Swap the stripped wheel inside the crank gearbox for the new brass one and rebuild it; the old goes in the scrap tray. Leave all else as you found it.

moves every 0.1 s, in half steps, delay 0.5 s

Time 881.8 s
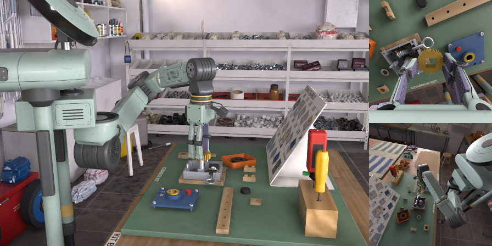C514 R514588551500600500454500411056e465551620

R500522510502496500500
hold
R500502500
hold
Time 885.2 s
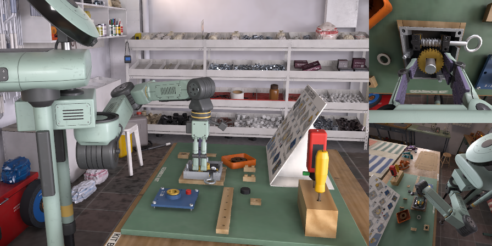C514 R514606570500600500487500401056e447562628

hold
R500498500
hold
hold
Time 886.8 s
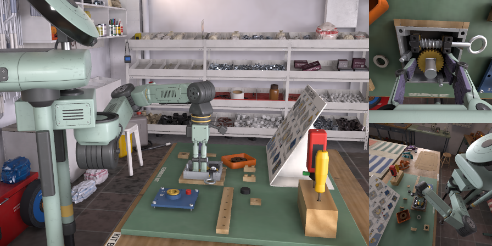C514 R514609570500600500487500401063e447563629

R503442530500504500500
R505468560500506500483e470492501
R506494592500510500500e452500503
R506512608500510500500e450510505
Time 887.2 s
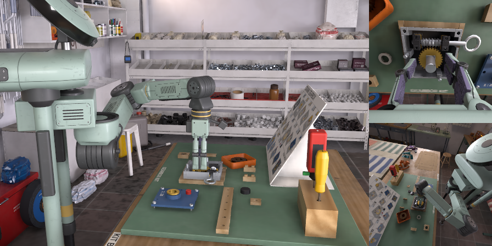C514 R514603570500600500486500401063e447560628

R508524606500512500500e450502501
R508534588502510500500e464502501
R503542562502506500500
R503542536
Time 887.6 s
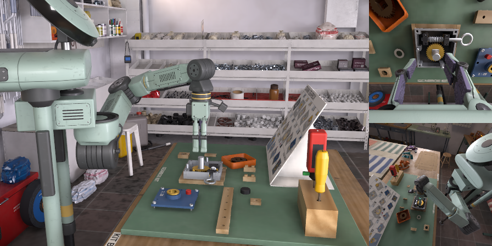C514 R515591576500600499484499401063e444556627

R502536516502502500500
R500524504
hold
hold
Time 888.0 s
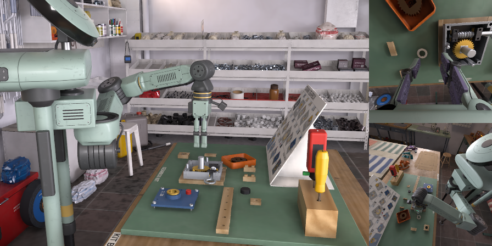C514 R517595597500600499477499403046e435557627

hold
R502516500
R502532500500500498500
R502544500
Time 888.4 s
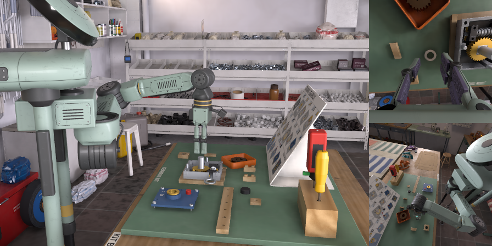C514 R517602602499600500475500403046e433561629

R500544500
R500534500
R500524500
hold
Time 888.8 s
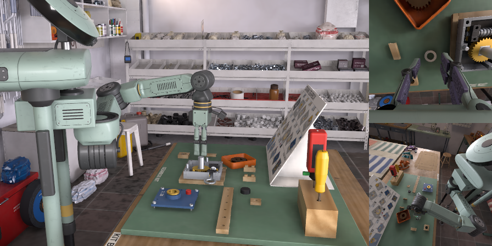C514 R517605602500600500475500403046e433561629

R500504500
hold
R500500500500500500480
hold
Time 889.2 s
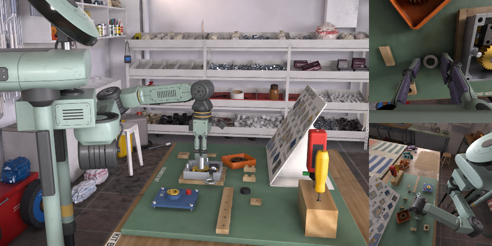C514 R517612602500600500475500403046e432566630

hold
hold
hold
hold
R500488500500500500492
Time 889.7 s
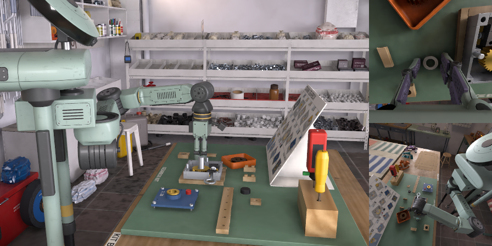C514 R517613602500600500475500403045e432566630

R500468500
R500442500
R500420500
R498416490
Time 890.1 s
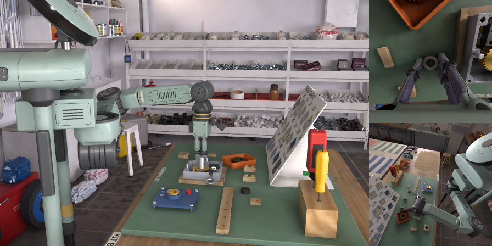C514 R517613602501600500475500403033e432566630

R497430472
R497450444
R496470414
R494482396
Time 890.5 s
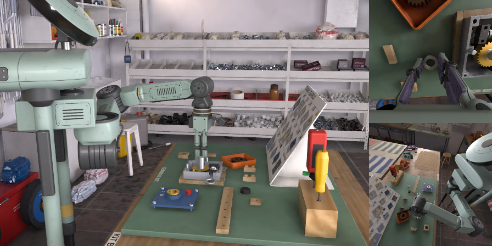C514 R517607602501600500475500403032e432563629

R494492398
R496504412
R496516432
R497524456
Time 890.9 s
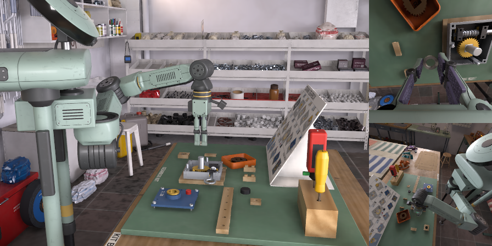C514 R517594598501600500475500403032e435555627

R498524480
R500518496
R500510500
hold
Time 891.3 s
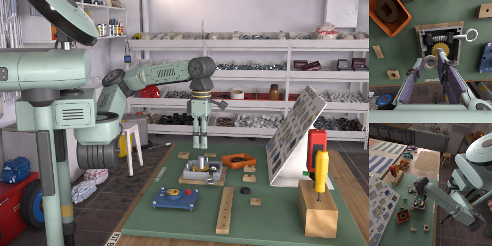C514 R515590576501600501475501403032e441549624

hold
hold
hold
R502502500
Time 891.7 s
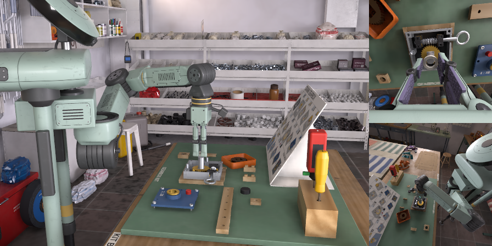C514 R515595570500600500475500403032e443549624

R502506500
R502510500
R500512500
R500510500
R500512500
R500512500
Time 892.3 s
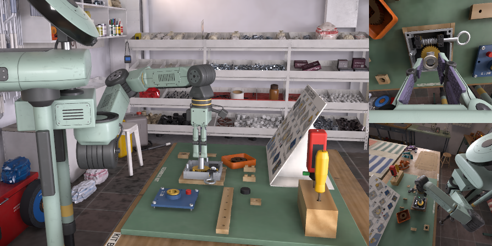C514 R515596570500600500475500403032e443549624

R500512500
R500512500
R500512500
R500510500
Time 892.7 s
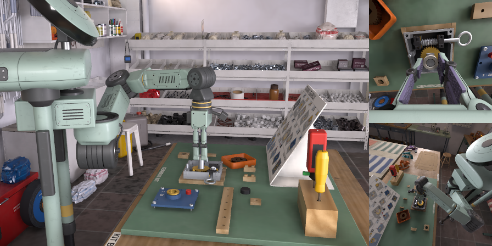C514 R515597570500600500475500403032e444550624

R500510500
R500512500
R500512500
R500510500
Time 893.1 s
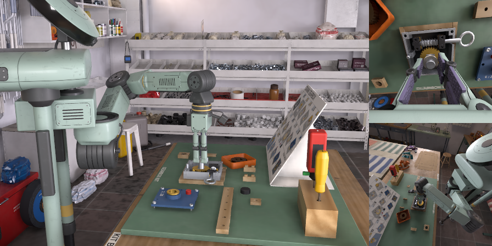C514 R515600570500600500475500403032e444551625

R500512500
R500512500
R500512500
R500510500
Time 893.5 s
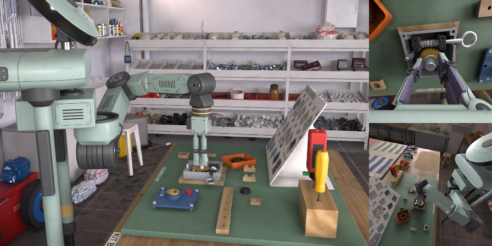C514 R515602570501600500475500403032e444552625

R500508500
hold
hold
R500502500500498500512
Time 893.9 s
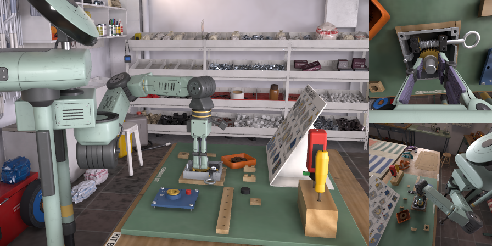C514 R515605570500600500475500403032e444553626

hold
hold
hold
R500496500
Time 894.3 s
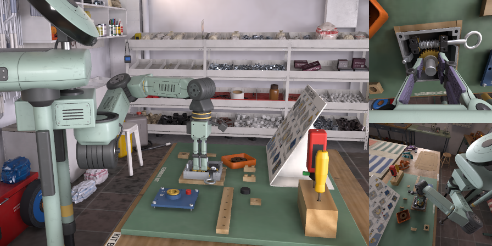C514 R515606570501600500475500403032e444553626

R500480500
R500458500
R500438500
R498430494
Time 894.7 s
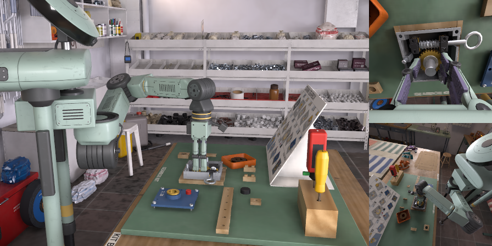C514 R515606570501600500476500403044e444553626

R491442476
R481464454500498502515e518482490
R468486427e530490491
R460498407500496502500e548500493
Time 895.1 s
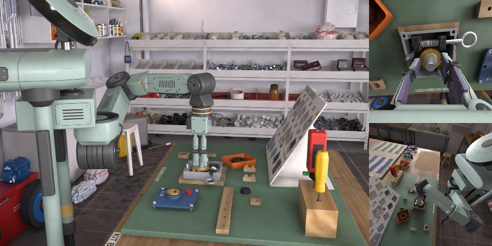C514 R515601570501600500476500403044e443552625

R454504395500494500500e558496487
R452506391500494500500e572498484
R452508393500494502500e585498476
R456510397498494502500e601508472
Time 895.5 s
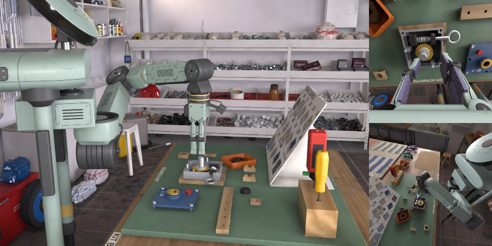C514 R513591566500600500476500403045e445546623

R460512407e597508466
R464514417498496500500e587504462
R473524439e571510466
R483532460e550514479
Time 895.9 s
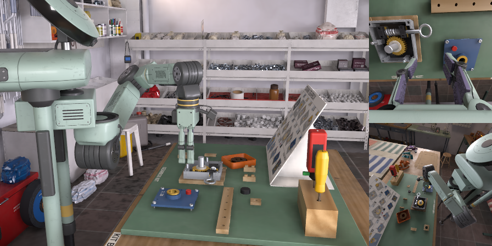C514 R503591543501600501480501402059e456545620

R492534482e532522491
R496524494e520524500
R500512498e512518502
hold
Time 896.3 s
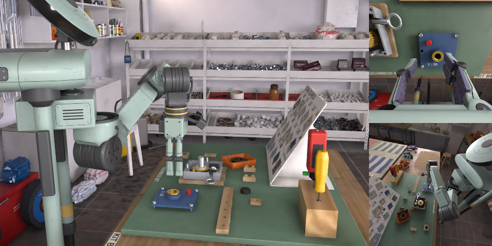C514 R495593525500600501484501401059e475545613

hold
hold
R498516502
R496532502500498500500
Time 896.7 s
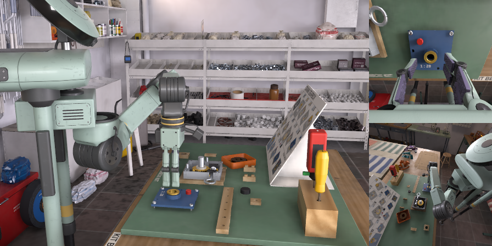C514 R493599521500600500484500401059e482549610

R498542502
R500540500
R500532500
R500522500
hold
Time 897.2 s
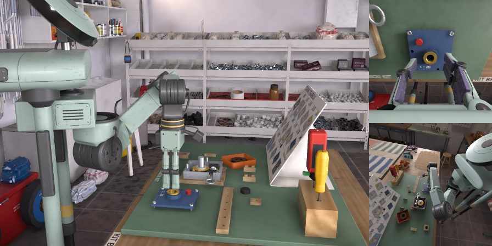C514 R493602521500600500484500401059e483550610

hold
hold
R500500500500500500470
hold
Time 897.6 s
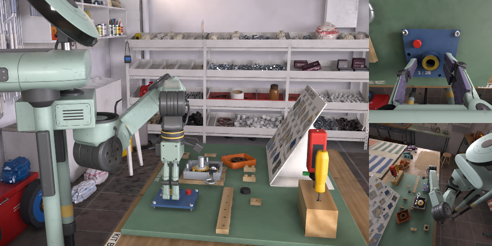C514 R493608521500600500485500401059e484552611

hold
hold
hold
hold
hold
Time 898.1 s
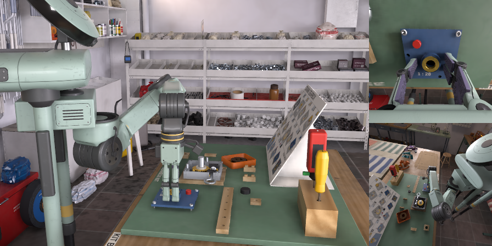C514 R493610521500600500485500401059e484552611

hold
R500490500
R500474500
R500452500
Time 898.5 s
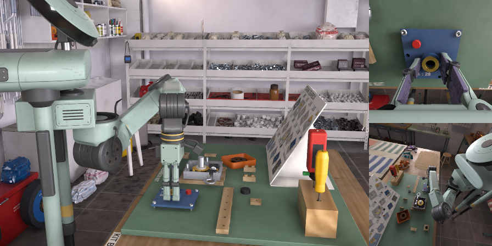C514 R493610521500600500485500401043e484553611

R500432500
R502424506
R506430516e490494504
R517448540e480516522
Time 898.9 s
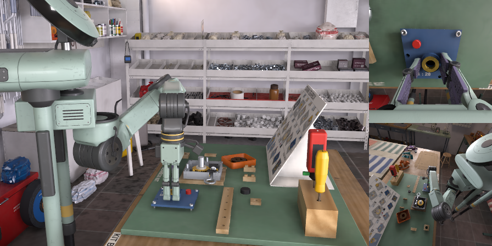C514 R493609521500600500484500401043e484552611

R532472567
R542486593e437536551
R546492607e415524550
R546494609e405506540
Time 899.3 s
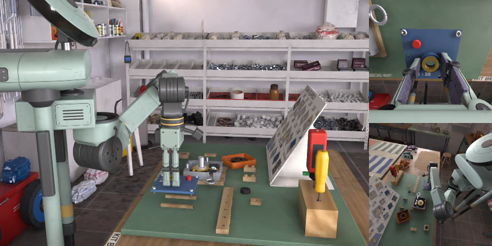C514 R493597522500600500485500401043e482549611

R546496609e405494528
R546496607e418494520
R542498597e432490512
R536502583e446486505
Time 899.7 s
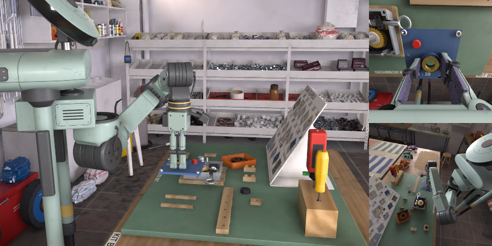C514 R497590532500600500484500401043e474554618

R527510563e464496505
R519518542e484510506
R510522518e494514506
R504518504
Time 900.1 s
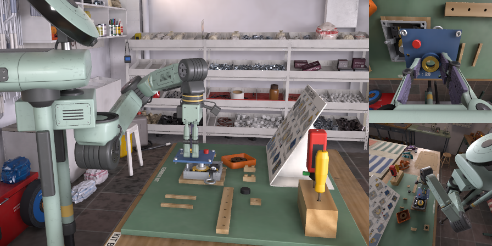C514 R508589556499600499484499401043e456556625

hold
hold
hold
hold
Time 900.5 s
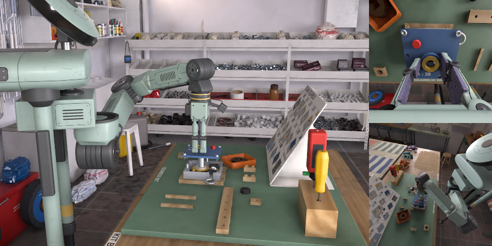C514 R514591570500600500485500401043e448556626

R500500500
R500504500
R500508500
R500508500
R500510500
R500510500
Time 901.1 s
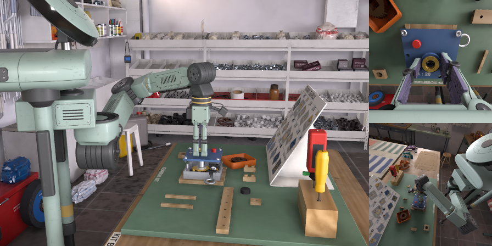C514 R515594570500600500485500401043e448557627

R500510500
R500508500
R500508500
R500508500
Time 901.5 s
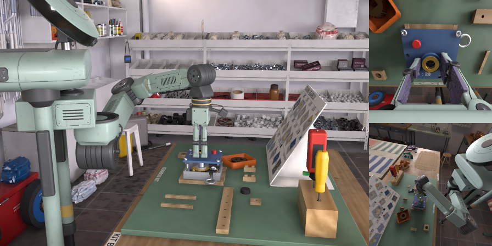C514 R515595570500600500484500401043e448557627

R500510500
R500510500
R500508500
R498508500
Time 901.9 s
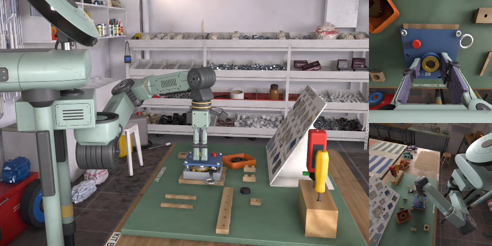C514 R515598570500600500485500401043e448558627

R498508500
R500508500
R500508500
R500508500
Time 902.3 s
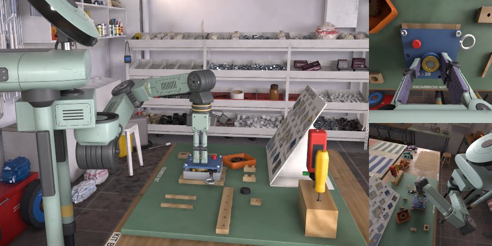C514 R515600570500600500484500401043e448560628

hold
hold
R500498500
hold
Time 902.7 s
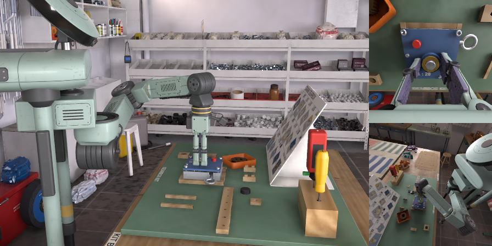C514 R515602570500600500485500401043e448560628

hold
hold
R500500500500500500517
hold
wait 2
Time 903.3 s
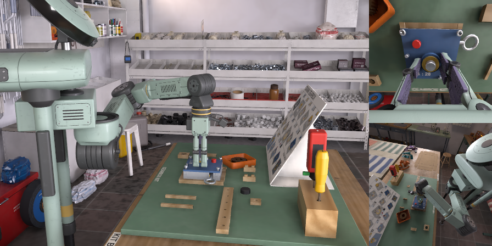C514 R515603570500600500484500401043e448561628

hold
hold
R500492500
R500474500
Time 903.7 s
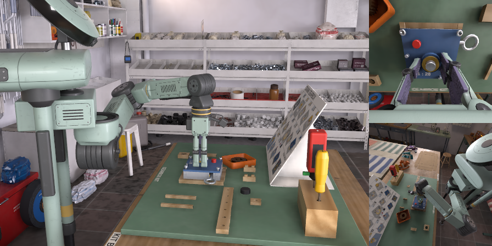C514 R515603570500600500485500401047e448561628

R502452498500504500500
R504438492500514500500
R510442482500530500460
R519462468500554500460e542476483
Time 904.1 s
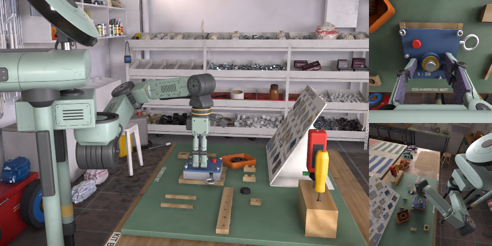C514 R515603570500600500485500401060e448561628

R527482453500576500460e554480481
R531492441502594500460
R533494437500602500460e580504478
R537496435500606500461e577498472
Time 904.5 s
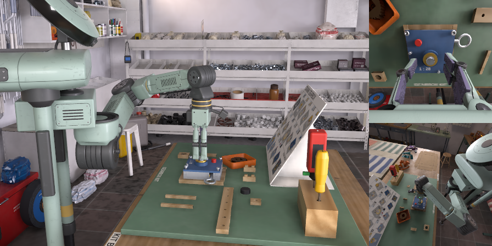C514 R515594570500600500481500402060e449557627

R537498435500604498500e575506472
R537498433500604494500e563498471
R540498431500604490500e559498469
R542496431502604484500
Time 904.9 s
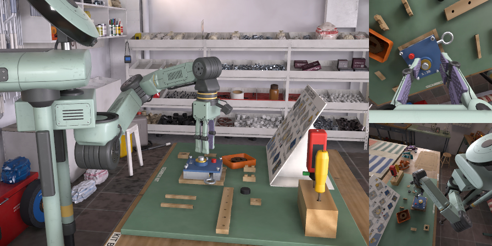C514 R520589561500600501437501423039e460554623

R544498431504602480500
R548500427507602474500
R550500425511600468500e539496469
R550500425515596462500e525486473
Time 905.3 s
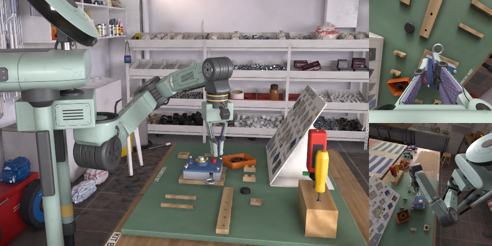C514 R527588548502600500401502487003e475555617

R550498429519590458500
R550500429523586455500
R547502437525574459500e535520475
R539502447525560465500e532518477
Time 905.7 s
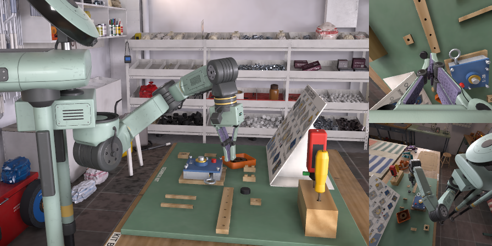C514 R536588533514599498418513556000e489558610

R535504457521548472500
R537508467516534478500
R535512477512522484500
R530514485
